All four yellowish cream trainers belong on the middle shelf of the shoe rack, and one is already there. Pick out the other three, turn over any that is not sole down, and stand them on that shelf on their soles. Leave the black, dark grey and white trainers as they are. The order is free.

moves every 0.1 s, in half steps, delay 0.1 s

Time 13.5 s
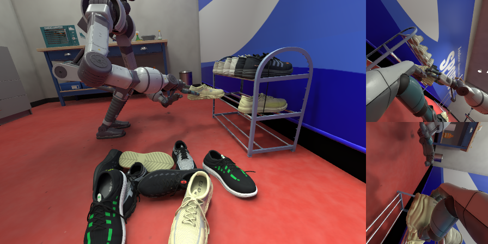C520 R522557556591540513488494599070t523514653i531605655m506604655e405504441 L469575602493496400407537505119t521513652i530370654m506370654e368526695

R593500535503498496500
R595500532
R594500530
R592500529
R590498526
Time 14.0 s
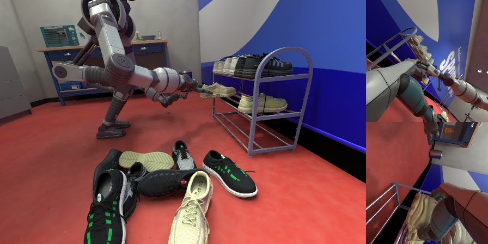C520 R547558565591538514487493599070t523514653i531605655m506604655e429505451 L469575602493496400407537505119t521513652i530370654m506370654e368526695

R586496523
R583496518
R576500517
R570502514
R557508512
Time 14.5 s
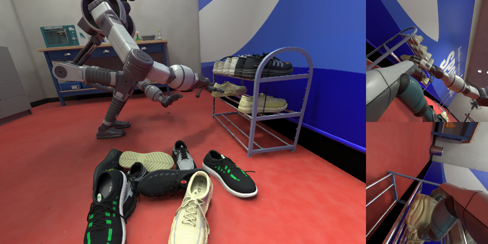C520 R568558570591538514487493599070t523514653i531605655m506604655e448501460 L469575602493496400407537505119t521513652i530370654m506370654e368526695

R543514508
R528520505
R515522503
R507518501
R503510501
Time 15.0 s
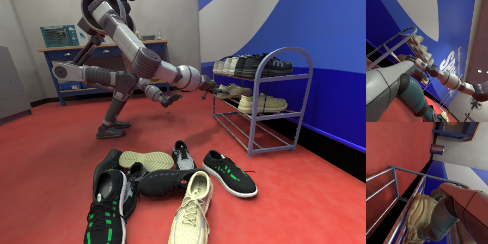C520 R576563572591538515487493599070t522513653i530605655m506604655e454501465 L469575602493496400407537505119t521513652i530370654m506370654e368526695

R502508499
hold
hold
R500508500t499524497i499484499m501492498
R498510501497502502500t499509500i500494500m501497500
Rt500499500i501500500m500501500
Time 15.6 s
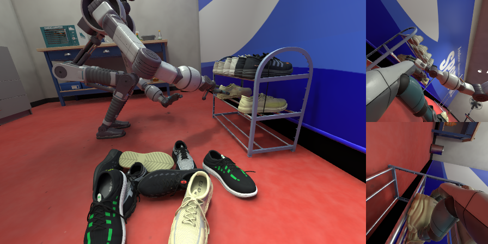C520 R576563571591538515487492599070t522513653i530605655m505603655e454501465 L469575602493496400407537505119t521513652i530370654m506370654e368526695

R498506501497500499500i501501500
R496506500m500501500
R495506498t500501500i500501500m500501500
R490502499t501499500i500503500m500503500
R483498498t501494500i500507500m500507500
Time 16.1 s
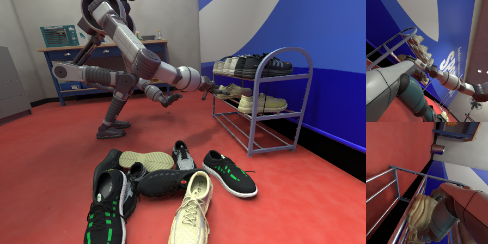C520 R575564571591538514487493599076t521510653i530607654m505606655e453501465 L469575602493496400407537505119t521513652i530370654m506370654e368526695

R465494494t500490500i500509500m500509500
R449494490t500488500i500510500m500510500
R435492481499502503500t499490500i500509500m501510500
R427492472497504506500t500491500i500510500m501510500
R432492456492508511500t500492499i500509499m500510499
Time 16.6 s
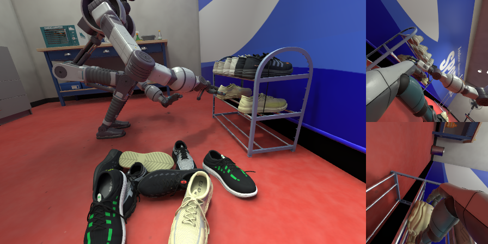C520 R565563569591539514488494599102t522497653i530620655m505618655e445503459 L469575602493496400407537505119t521513652i530370654m506370654e368526695

R444494437489512517500t500494499e455478447
R460498419486518524500i500501500e468466447
R468500406483522528500i500501500m500501500
R477500396485528527500
R479500393487530526500
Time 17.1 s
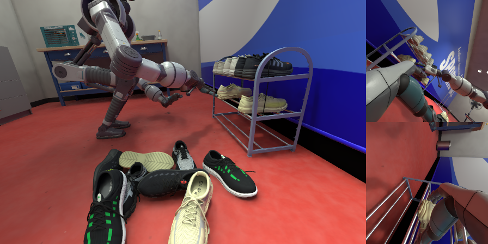C520 R550562551584555498501503600119t521488652i530628654m506628654e434496446 L469575602493496400407537505119t521513652i530370654m506370654e368525695

R479502393489534522500
R481500392492536518500
R476504392492538514500
R477502389492538511500
R475504393493540508500
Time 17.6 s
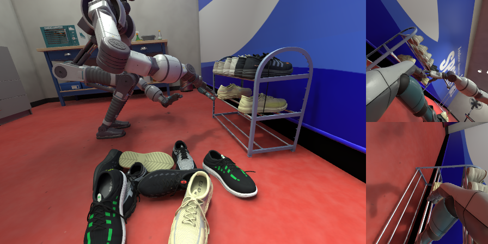C520 R543563519565568467531515594118t521488652i530626655m506628654e422489435 L469575602493496400407537505119t521513652i530370654m506370654e368525695

R476504392494540506500e461486476
R475504393493540504500
R475504390494540501500
R474506391494542501500
R475506390493542499500
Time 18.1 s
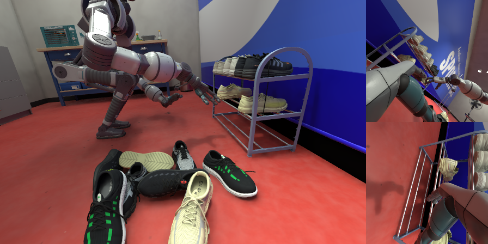C520 R536563492549569446558521579118t521488652i530626655m506628654e414486429 L469575602493496400407537505119t521513652i530370654m506370654e368526695

R476506392492542498500
R474506391494540497500e473488488
R474508391494540497500e475488489
R474508388493540495500e476490490
R473510389493538495500
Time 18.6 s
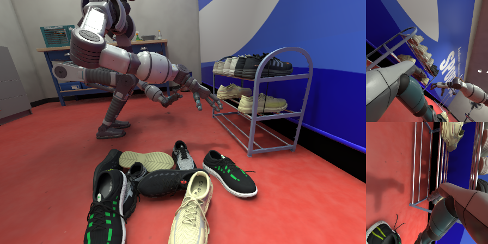C520 R528565460524565428584523549118t521488652i530626655m506628654e404482425 L469575602493496400407537505119t521513652i530370654m506370654e368526695

R473508389493538495500
R474508391493536495500
R473510389494536494500
R472512388494534494500e485492494
R472512388493534492500e488492495
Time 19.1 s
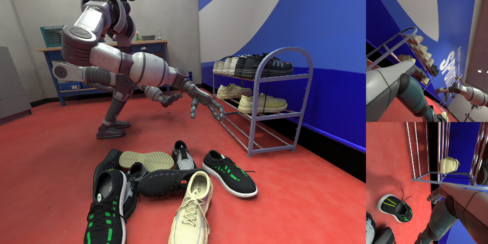C520 R520566433504560420596521521118t521488652i530626655m506628654e400481424 L469575602493496400407537505119t521513652i530370654m506370654e368526695

R473512389495532491500
R470514389495530491500
R470514389496528489500
R468514390496526489500
R468514390498524488500e486496496
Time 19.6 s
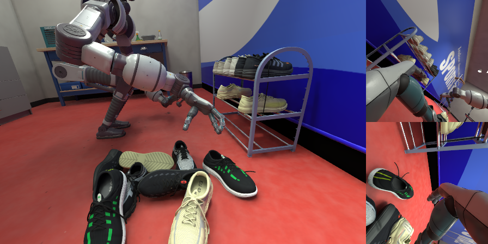C520 R511569401485558420599512490118t521488652i530626655m506628654e395479422 L469575602493496400407537505119t521513652i530370654m506370654e368525695

R470514393498522488500e489496497
R475512406498518488500e488500500
R478512423499514489500e489502501
R483510445500510491500
R489504465499506494500
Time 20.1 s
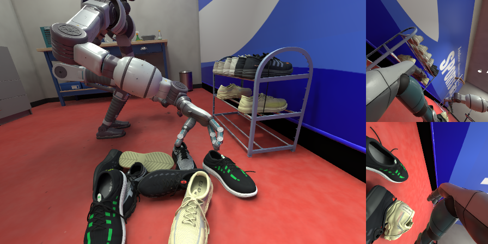C520 R504572377477559422596501473118t521488652i530626655m506628654e393479422 L469575602493496400407537505119t521513652i530370654m506370654e368525695

R494502485
R497502495
hold
hold
R503508498499500503500t500505501i500501500m500498500
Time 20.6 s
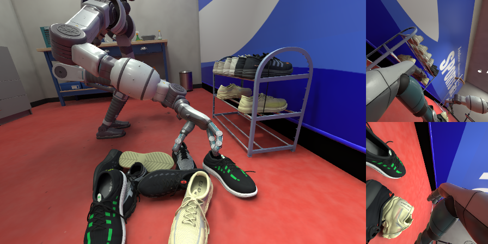C520 R503573374477559423596499471118t521488652i530626655m506628654e392479422 L469575602493496400407537505119t521513652i530370654m506370654e368526695

R506516494500500504500t500508501i500497500m500494500
R510530490500500504500t500508501i500493500m500491500
R510538485499502507500t500505500m500494500
R511550483499502507500t500504500m500494500
R507558480498500505500t499500500i500501500m500499500
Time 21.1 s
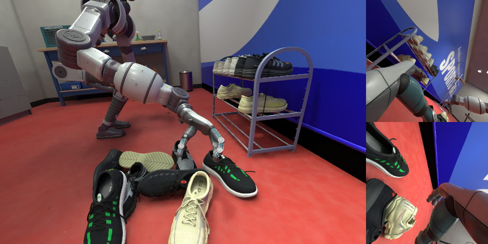C520 R504578372474558423595503470102t522497653i530619655m506620654e396484425 L469575602493496400407537505119t521513652i530370654m506370654e368525695

R499562478t500507501i500496501m500496501
R495562478t500501500i500499500m500499500
R493560479i500501500
R491558480t500506500i500497500m500497500
R490552483t500515501i500491501m500495500
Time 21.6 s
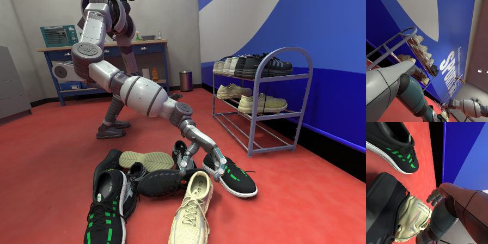C520 R504595366472557422595506470097t521500654i530619655m506616654e402497435 L469575602493496400407537505119t521513652i530370654m506370654e368525695

R492544486i500490501m500495500
R496530489t500492499i500503499m500503500
R496520493
Rt500487499e506498499
Rt500495500
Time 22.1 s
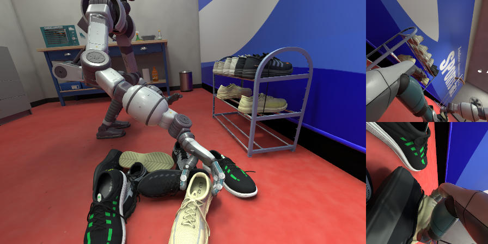C520 R502604362472557422595505470094t521502653i530616655m506616655e405501438 L469575602493496400407537505119t521513652i530370654m506370654e368525695

R500500500501500502500t500499500
Ri500499500
hold
Ri500498500
Rm500499500
Rt500503500m500496500
Rt500504500i501499501m500495500
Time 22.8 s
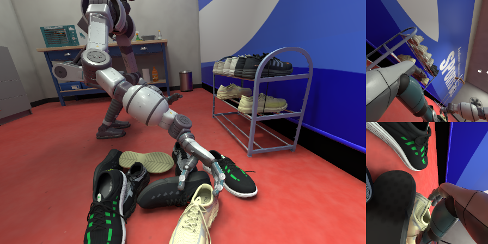C520 R502604362472557422595506470097t521499653i529618654m506616655e405500438 L469575602493496400407537505119t521513652i530370654m506370654e368525695

Rt500504500m500495500
Rt500504500m500495500
Rt500504500i501500500m500495500
Ri500501500m500495500
Rt500503500m500495500
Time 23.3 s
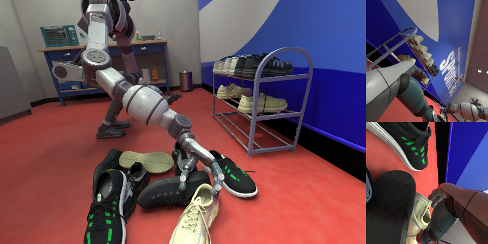C520 R502604363472557422595506470087t521506653i530619655m506608655e405500438 L469575602493496400407537505119t521513652i530370654m506370654e368525695

R500500500t500503500m500495500
Rt500503500m500495500
Rt500503500m500495500
Rt500503500m500495500
Rt500503500m500495500
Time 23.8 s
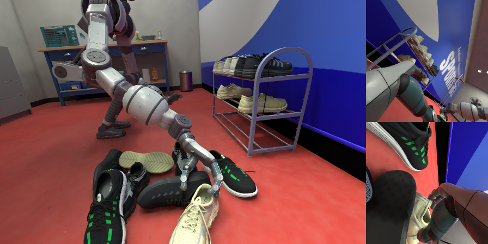C520 R502604363472557423595506470080t522510653i530620655m506600655e405500438 L469575602493496400407537505119t521513652i530370654m506370654e368525695

Rt500503500m500495500
Rt500503500m500495500
Rt500503500m500495500
Rt500503500m500495500
Rt500503500m500495500
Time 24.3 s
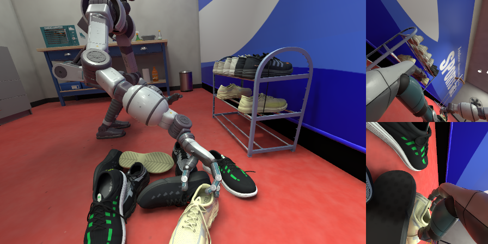C520 R502604363472557423595506470071t522514653i530620655m506592655e405500438 L469575602493496400407537505119t521513652i530370654m506370654e368525695

Rt500503500m500495500
Rt500503500m500495500
Rt500503500m500495500
Rt500503500m500495500
Rt500503500m500495500
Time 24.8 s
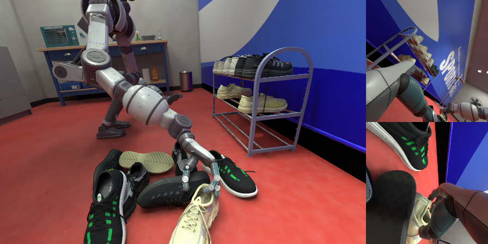C520 R502604363472557423595506470063t522519653i530620655m506584655e405500438 L469575602493496400407537505119t521513652i530370654m506370654e368525695

Rt500503500m500495500
Rt500503500m500495500
Rt500503500m500495500
Rt500503500m500495500
Rt500503500m500495500
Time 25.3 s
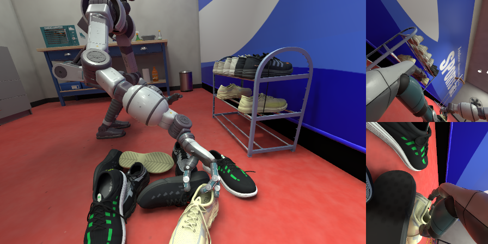C520 R502604363472557423595506470055t522523653i530620655m506576655e405500438 L469575602493496400407537505119t521513652i530370654m506370654e368525695

Rt500504500m500495500
Rm500495500
Rt500504500m500494500
Rt500504500m500494500
Rt500504500
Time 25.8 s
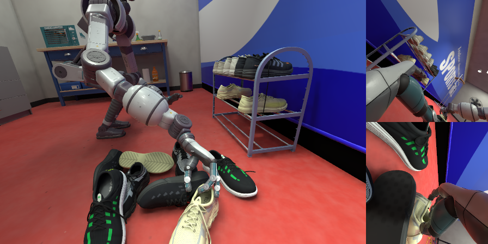C520 R502604363472557423595506470047t522527654i530620655m506569655e405500438 L469575602493496400407537505119t521513652i530370654m506370654e368525695

Rt500504500
Rt500504500
Rt499504500
Rt499504500
Rt500504500
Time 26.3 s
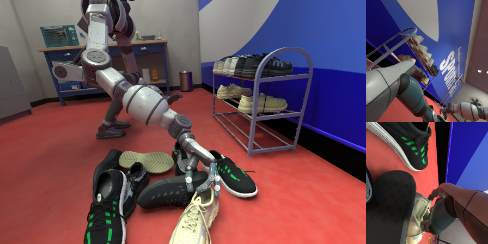C520 R502604363472557423595506470038t521534654i530620655m506564655e405500438 L469575602493496400407537505119t521513652i530370654m506370654e368525695

Rt500504500
Rt500504500
Rt500504500
Rt500504500
Rt500504500
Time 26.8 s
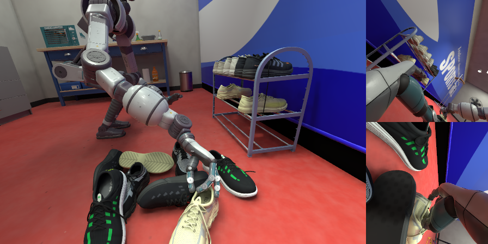C520 R502604363472557423595506470032t522540654i530620655m506564655e405500438 L469575602493496400407537505119t521513652i530370654m506370654e368525695

Rt500504500
Rt500504500
Rt500504500
Rt500504500
Rt500504500
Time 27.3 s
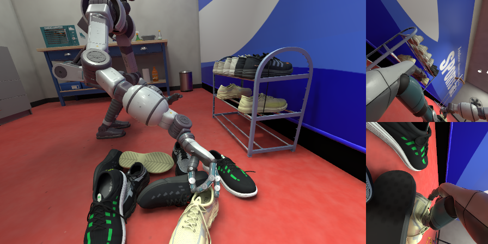C520 R502604363472557423595506470026t522546654i530620655m506564655e405500438 L469575602493496400407537505119t521513652i530370654m506370654e368525695

Rt500504500
Rt500501499i500499500m500499499
Rt500508497i500493501m500497498
R500492500t501517493i500486502m500494497
R500480500t503525488i500480501m500490495
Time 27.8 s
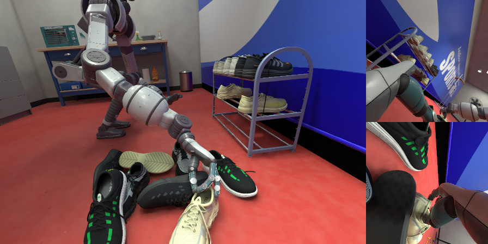C520 R502604363472557423595506470019t522551653i530619655m506563654e405500438 L469575602493496400407537505119t521513652i530370654m506370654e368525695

R497460499t502519491m501492496
R498444501t500503499i500494500m501497499
R500432512499496498500t499499501i500497500m500499500
R501426527498490497500t499501501i500497499m500501500
R501430547498484497500t496477509i500506499m499508504
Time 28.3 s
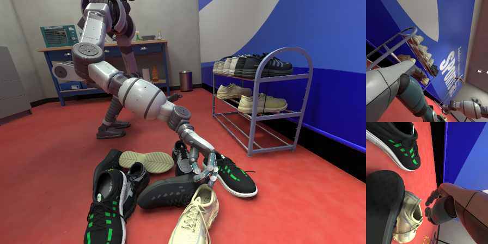C520 R502591364475557422596505472000t525571645i530601656m506556651e397490429 L469575602493496400407537505119t521513652i530370654m506370654e368525695

R506440568497478495500t497480509i500504499e460442461
R506454588495472491500i500500499e462450469
R506464602492466490500t498494502e462460478
R507470611492462490500i500495500m500501500e468470484
R508472612492462490500i500495500e468476488
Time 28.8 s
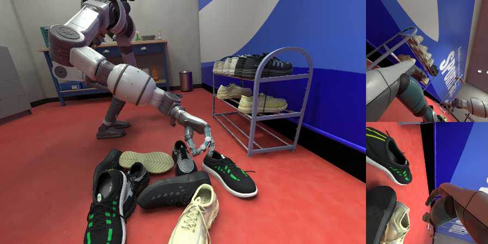C520 R505578382495555416600498493010t522552653i530602654m506564655e389479422 L469575602493496400407537505119t521513652i530370654m506370654e368525695

R506474613491462491500i500495500e475482491
R505472612490462490500i500495500e478486494
R505474612490462490500i500495500e482490496
R505476612490462490500i500495500e483494498
R505476612488462491500i500495500e488498500
